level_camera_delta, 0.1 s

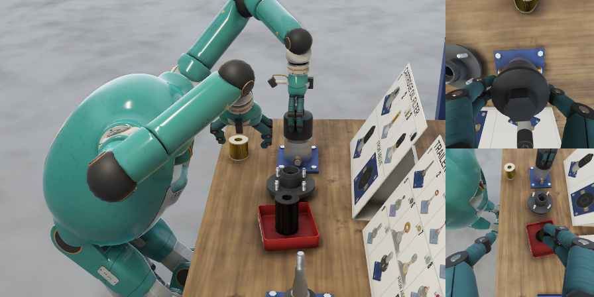R 18 613 1224, 5 83 55, 100 0 -9, 79, tips 0 -49 146, 12 47 147, -12 47 147. L 180 738 1577, 0 100 0, 22 0 98, 76, tips 0 48 145, 12 -44 147, -12 -45 146. Base. Camera 870, -2 46 89, 100 5 0

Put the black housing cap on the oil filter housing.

R500500500500500500501t500500500i500500500m500501500 L500502500500554500485t500481499i500514499m500515499 B500500500
